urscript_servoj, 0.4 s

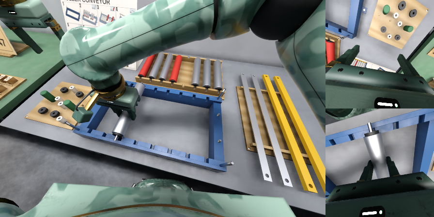R joints 128 -13 -103 92 137 -86 134, 378 135 81, 0 0 -100, 18 98 0, 37. L joints 133 57 -104 83 148 -127 69, 557 397 196, 0 0 -100, 1 100 0, 110. Torso joints 191. Base. Head 3 57. Camera 205 4 401, 54 3 -84, 5 -100 0
servoj([2.2349, -0.2297, -1.8040, 1.6009, 2.3988, -1.4930, 2.3306]) # right
rq_move(168) # right
servoj([2.3188, 1.0012, -1.8096, 1.4438, 2.5821, -2.2094, 1.2102]) # left
rq_move(0) # left
set_torso([0.191])
set_base([0.000, 0.000, 0.0000])
set_head([0.0520, 0.9994])

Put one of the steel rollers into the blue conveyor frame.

servoj([2.2202, -0.2215, -1.8095, 1.5889, 2.3944, -1.4926, 2.3155]) # right
rq_move(254) # right
servoj([2.3190, 1.0014, -1.8097, 1.4446, 2.5821, -2.2093, 1.2107]) # left
set_base([0.000, 0.000, 0.0001])
